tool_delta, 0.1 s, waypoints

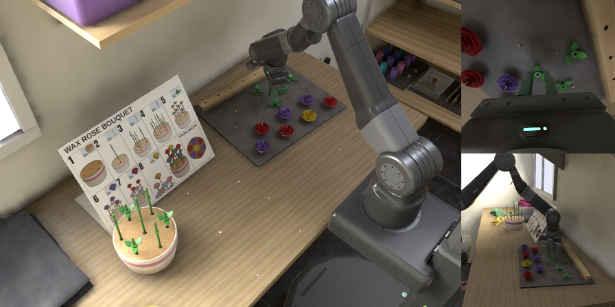R 147 1109 1235, 0 100 0, -24 0 97, 22. Base. Camera 1988, 0 76 65, 100 0 0

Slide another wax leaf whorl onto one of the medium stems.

R499501501500500499500 B501500500
